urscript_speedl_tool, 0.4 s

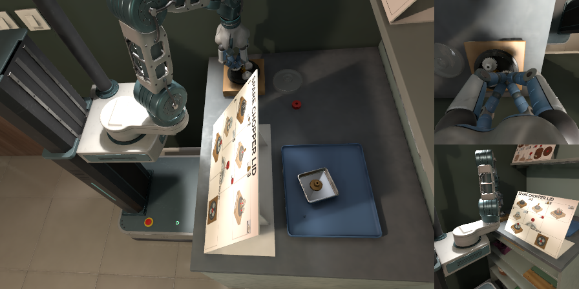R -34 730 740, 0 100 0, -65 0 76, 9, tips 0 -13 157, 14 0 157, 0 14 157, -14 0 157. Base. Camera 828, -11 86 49, 99 13 0

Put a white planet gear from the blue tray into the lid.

speedl(in_tool([0.002, -0.001, 0.003, 0.00, 0.00, 0.00]), a=5)
rq_move(255)
set_thumb([0.000, 0.000, 0.000])
set_index([0.000, 0.000, 0.000])
set_middle([0.000, 0.000, 0.000])
set_ring([0.000, 0.000, 0.000])
set_base([0.000, 0.000, 0.000])
